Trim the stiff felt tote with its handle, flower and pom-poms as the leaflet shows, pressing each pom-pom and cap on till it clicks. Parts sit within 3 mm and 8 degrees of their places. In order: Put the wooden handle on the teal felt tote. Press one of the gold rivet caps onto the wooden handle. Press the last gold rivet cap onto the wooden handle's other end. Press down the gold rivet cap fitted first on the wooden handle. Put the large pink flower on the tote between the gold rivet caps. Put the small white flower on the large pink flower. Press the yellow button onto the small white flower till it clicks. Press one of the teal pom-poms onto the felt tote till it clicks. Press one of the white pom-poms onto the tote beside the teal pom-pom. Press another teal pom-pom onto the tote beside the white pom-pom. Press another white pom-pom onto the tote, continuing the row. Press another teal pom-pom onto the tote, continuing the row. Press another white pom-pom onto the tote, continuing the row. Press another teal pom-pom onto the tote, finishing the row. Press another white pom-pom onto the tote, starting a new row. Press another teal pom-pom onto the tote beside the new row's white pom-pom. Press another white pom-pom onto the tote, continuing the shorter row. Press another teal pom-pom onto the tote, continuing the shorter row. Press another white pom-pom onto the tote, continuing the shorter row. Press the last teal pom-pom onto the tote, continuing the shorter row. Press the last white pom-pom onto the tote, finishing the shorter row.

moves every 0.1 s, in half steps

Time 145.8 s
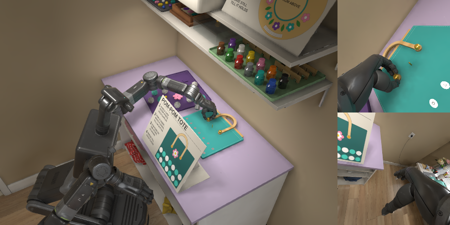C543 R461755405500600501600500495096t515488623i521606624m504606625r487607622l472604602e387750364 L552807566500600500400500494016t515469624i524438625m506438625r490459566l478461559e466771613

Lt499499500i500504500m500504500
Lt499501500i500504500m500504500
Li500503500m500499500
Lt501491498i499503499m500503499r500500499l501500499
Lt502482494i498506497m500507496r500500497l501500497
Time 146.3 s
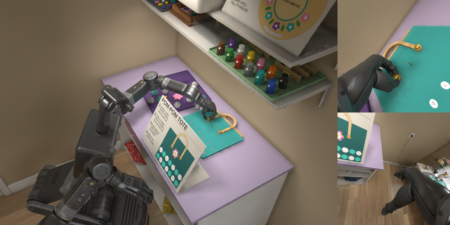C543 R461755405500600501600500495096t515488623i521606624m504606625r487607622l472604602e387750364 L552807565500600500400500494011t515468624i524442625m506441625r490459565l479461559e466771613

Lt502480493i498508496m500509496
Lt501485495i499507497m500507497r500500497
Li499508497r500500497l501500498
Ll501499498
Lm499507497r500500497l500500498
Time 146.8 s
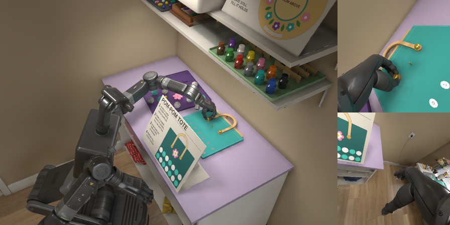C543 R461755405500600501600500495096t515488623i521606624m504606625r487607622l472604602e387750364 L552807566500600500400500493009t516466624i524442625m507442625r490460561l479460555e466771613

Li499507498r500500497l500500498
hold
L499504501r500499497l500499498
L497514500
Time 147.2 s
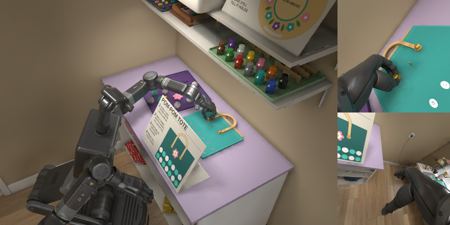C543 R461755405500600501600500495096t515488623i521606624m504606625r487607622l472604602e387750364 L552807566501600500400501493009t516466624i524442625m506443624r490459558l479460553e466771613

L497520500
Lt500483494i498508497r499499499l500499499
Lt501481493i498509496m500507497
Lt501479492i498510496m500508497r499498499l500499499
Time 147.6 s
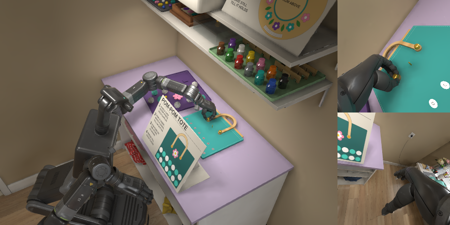C543 R461755405500600501600500495096t515488623i521606624m504606625r487607622l472604602e387750364 L552808565501600500400501493008t515466624i524443624m506443623r490458556l478459551e466772613

L499516501
L499514501m500507498
L499506501
L499496501
